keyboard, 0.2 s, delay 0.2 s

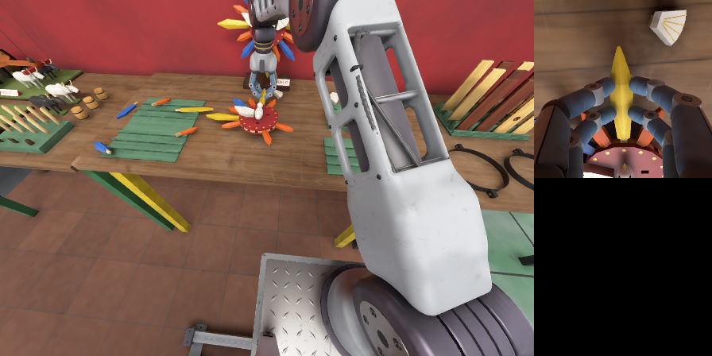R -13 399 689, -1 100 2, 99 1 -11, 14, tips 18 -15 146, 18 14 146, -18 13 146, -18 -16 146. Base. Camera 1299, 0 83 56, 100 0 0

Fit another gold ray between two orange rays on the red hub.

> s4 x14
